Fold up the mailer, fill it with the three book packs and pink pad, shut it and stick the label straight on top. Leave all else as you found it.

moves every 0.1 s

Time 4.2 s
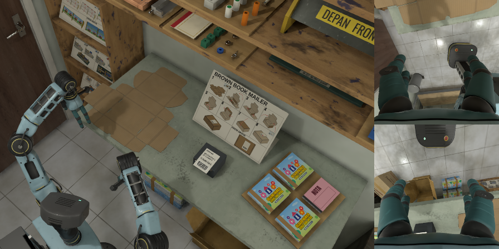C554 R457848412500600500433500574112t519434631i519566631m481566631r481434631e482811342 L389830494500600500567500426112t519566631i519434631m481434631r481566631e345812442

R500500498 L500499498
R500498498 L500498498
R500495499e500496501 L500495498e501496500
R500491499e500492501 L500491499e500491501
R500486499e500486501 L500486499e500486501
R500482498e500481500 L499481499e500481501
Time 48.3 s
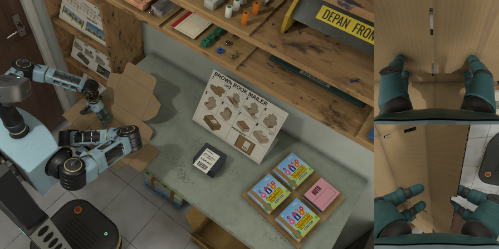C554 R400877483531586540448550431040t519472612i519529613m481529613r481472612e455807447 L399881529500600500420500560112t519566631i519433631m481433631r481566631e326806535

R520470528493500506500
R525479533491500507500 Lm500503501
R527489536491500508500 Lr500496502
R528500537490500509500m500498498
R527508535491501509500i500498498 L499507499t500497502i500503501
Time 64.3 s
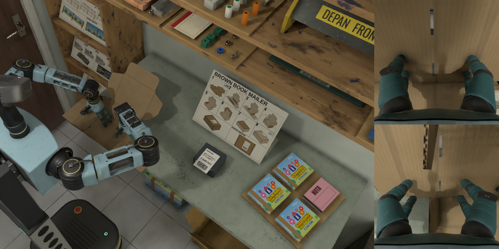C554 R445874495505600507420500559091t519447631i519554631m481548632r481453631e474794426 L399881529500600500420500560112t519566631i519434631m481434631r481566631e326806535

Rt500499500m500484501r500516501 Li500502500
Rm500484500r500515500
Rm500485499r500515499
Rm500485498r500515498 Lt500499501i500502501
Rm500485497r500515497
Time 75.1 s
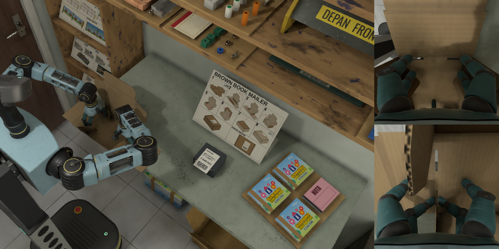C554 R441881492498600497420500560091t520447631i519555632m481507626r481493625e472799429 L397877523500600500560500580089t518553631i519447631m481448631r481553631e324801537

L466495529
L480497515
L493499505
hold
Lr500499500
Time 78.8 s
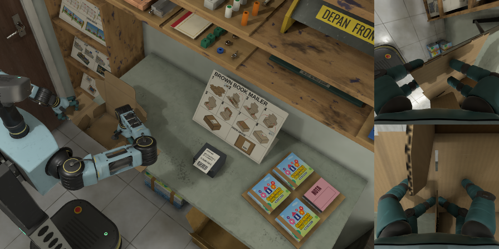C554 R441881492498600497420500560091t521447631i519555632m481507626r481493625e472799429 L366878534538589526574454549040t519528612i519472612m481470614r481528612e277796524

L510484496500536498500
L510484496500536498500m500502498
L511484496500536497500
L511484496500535497500
L512484495500536498500
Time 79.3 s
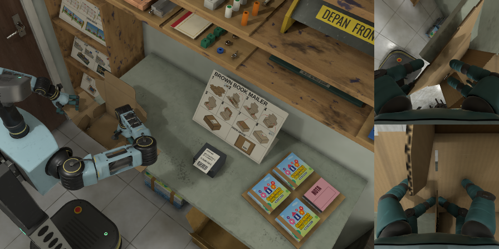C554 R441881492498600497420500560091t521447631i519555632m481507626r481493625e472799429 L370872533549587504587451507040t519528612i519472612m481472612r481528612e274793522

L512483494500536499500
L512483493500536499500
L513482492500536499500
L512483492499534499500e520496514
L509487494499525499500e517496511
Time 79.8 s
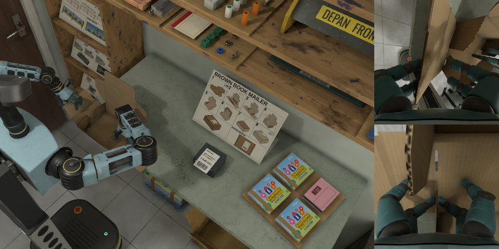C554 R441881492498600497420500560091t521447631i519555632m481507626r481493625e472799429 L375865530546587479579450464040t519528612i519472612m481472612r481528612e279792526

L505493496
hold
L501499498
hold
hold
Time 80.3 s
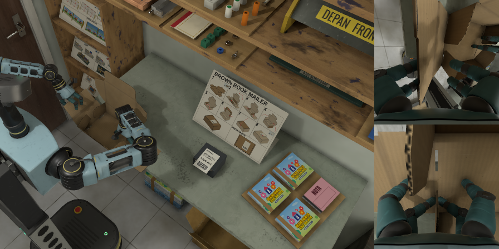C554 R441881492498600497420500560091t521447631i519555632m481507626r481493625e472799429 L376863529543586473574449455040t519528612i519472612m481472612r481528612e281792528

L512490494504504505500t500509507i500491507m500491508r500509507
L523481488507507510500m500489509
L532476482510508515500i500493505m500489508r500507505
L536477478512506517500m500494504
L537482475515503517500m500499501
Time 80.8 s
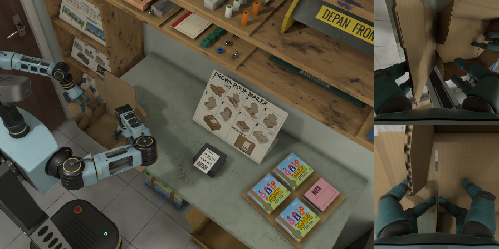C554 R441881492498600497420500560091t521447631i519554632m481507626r481493625e472799429 L385856524526594480576467444058t519537619i519462619m481459622r481536619e294789534

L538487473517501516500m500503498e574478514
L537492472519500514500e575480508
L536497473519499512500m500503498e575483501
L529498477515499509500e562487496
L520496484510499506500i500502500m500502499
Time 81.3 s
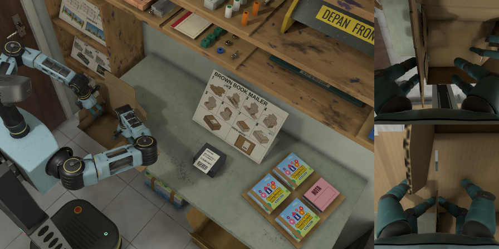C554 R441881492498600497420500560091t521448631i519555632m481507626r481493625e472799429 L399854514507600504580496441058t519537619i519463619m481462619r481536619e324781537

L503489497i500501500
L487482509m500502499
L472482521499500499500m500502499
L462487528498501497500
L457492533496501495500
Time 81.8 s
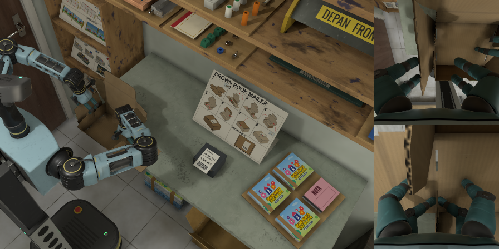C554 R441881492498600497420500560091t521448631i519555632m481507626r481493625e472799429 L391848520508600505580496440058t519537619i519463619m481464618r481536619e317779537

L454497535495501494500
L452503536492501490500m500501500
L451510537489502486500m500500501
L450515537487502483500
L451518537486502481500
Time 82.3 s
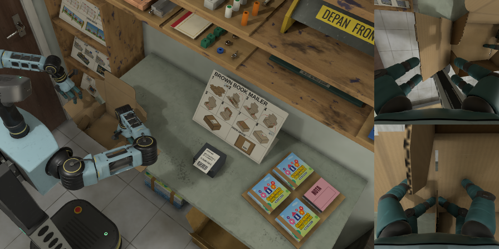C554 R441881492498600497420500560091t521448631i519554632m481507626r481493625e472799429 L372851535526596490576473440058t519537619i519463619m481464619r481536619e286786530

L455524535485502481500
L460527531486501481500
L473522521491501486500
L485512511
L495504504499500498500
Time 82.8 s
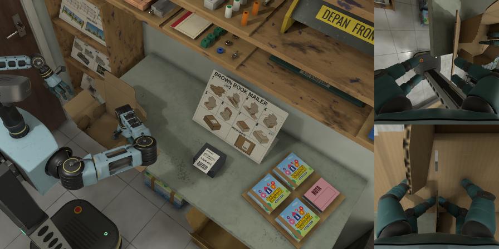C554 R441881492498600497420500560090t521447631i519554632m481507626r481493625e472799428 L359859544545586476567450445058t519537619i519463619m481464619r481536619e271790520

hold
L501500499
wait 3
L501499498
hold
hold
L501500498
hold
L501500499
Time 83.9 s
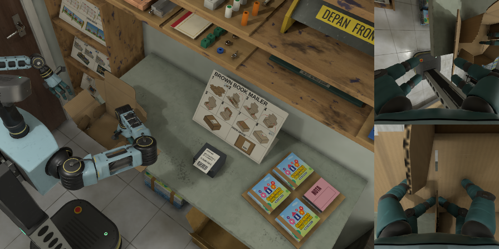C554 R441881492498600497420500560090t521447631i519554632m481507626r481493625e472799429 L359859544545586476567450445058t519537619i519463619m481464619r481536619e271791520

hold
L501507501499501499500
L501520504498501498500
L505529502497501497500
L511529495497501496500
L520522486498501496500e515503512
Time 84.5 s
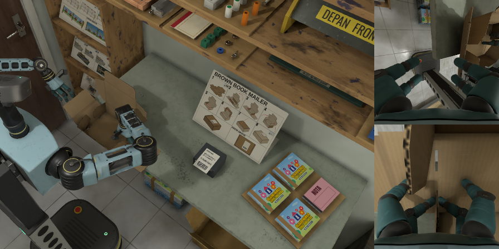C554 R441881492498600497420500560090t521447631i519554632m481507626r481493625e472799429 L361867545547584473565446446058t519537619i519463619m481464619r481536619e274792522

L528512477498501497500e516500512
L534503473
L536496471501500500500
L536491471503499503500
L536486471506499506500
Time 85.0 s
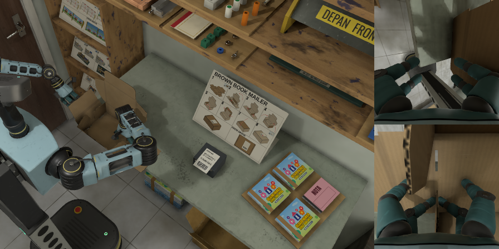C554 R441881492498600497420500560090t521448631i519554632m481507626r481493625e472799429 L374869535548583472564445446058t519537619i519463619m481464619r481536619e281792527

L536482471507499508500
L536481471507499509500
Re499503501 L536485471506499507500e539487516
L536492471t500499499
L534503472502500502500
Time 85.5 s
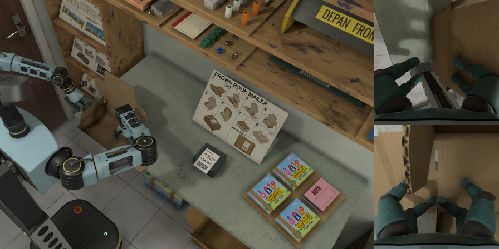C554 R441881492498600497420500560090t521447631i519554632m481507626r481493625e472799429 L388863524539590480570457443056t519535619i519463619m481464619r481534618e295788534

L531516474502500502500t500501500
Rt497497500i500501499 L523516481501500501500r500507502
Rt496495500i500503498 L511504490499500499500r500509503
Rt494494499i500504497 L503495497499499498500r500512505
Rt495495499i500505497 L500494500499499498500r500511504
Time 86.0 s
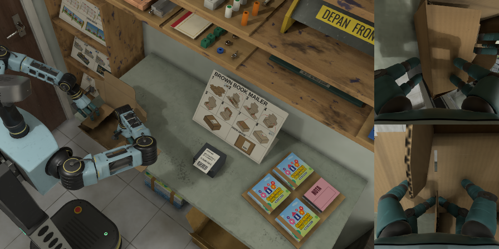C554 R441881492498600497420500560094t517444631i519554630m481507626r481493625e472799429 L396865517539590479569457443057t519536619i519463619m481464619r481535618e304788537

Rt498497499 L500500500502499501500
Rt502501500i500503500 L502511498505499505500
L503518497509499511500
L502523498512498515500r500502500e540495504
Rt504507502i500494504 L501520499512498515500
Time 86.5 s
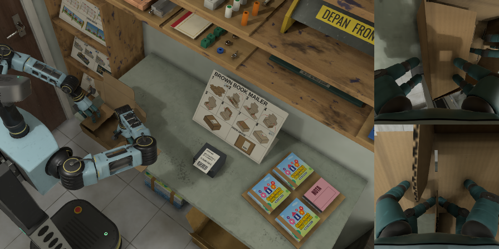C554 R441881492498600497420500560100t517442630i519558629m481507625r481493625e472799429 L396868517531594486573467441057t519536619i519463619m481464619r481539620e310787538

Rt505510502i500495504 L499515500r500501500
Rt506512502i500494504
Rt505513502i500488504 L500509501504500503500
Rt502512502i500487503
Rt498510502i500490502 Lr500501500
